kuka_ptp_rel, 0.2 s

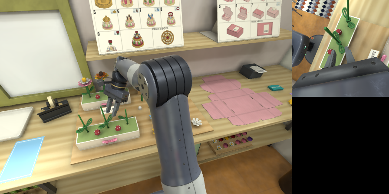R joints -11 37 69 27 90 59, 492 183 152, -32 39 -86, 79 62 -1, 30. Torso joints 360. Base. Head -14 41. Camera 23 133 634, 73 -18 -66, -24 -97 0

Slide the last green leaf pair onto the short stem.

PTP_REL {A1 1.83, A2 -1.47, A3 1.62, A4 -0.54, A5 -3.97, A6 5.23}
